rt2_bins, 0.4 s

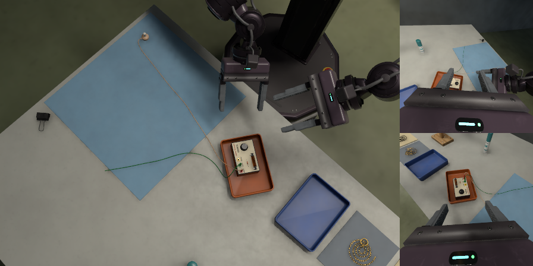R 514 38 115, 60 38 -70, 62 -78 11, 90. L 534 140 267, 56 -62 -55, -65 -74 18, 60. Camera 882 152 1060, -25 -16 -95, -57 82 1

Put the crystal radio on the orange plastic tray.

1 128 128 128 128 128 128 47 128 128 128 128 128 128 116
